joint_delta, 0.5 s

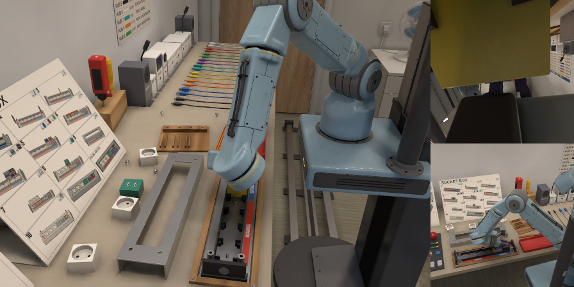R joints -46 52 14 100 -69 109 -42, 351 273 910, -2 -86 -51, 100 -3 0, 16. Torso joints 535. Base. Camera 332 1052 1405, 10 -86 -50, -99 -12 1

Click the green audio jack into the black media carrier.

R502511500500502487512484 B500500500
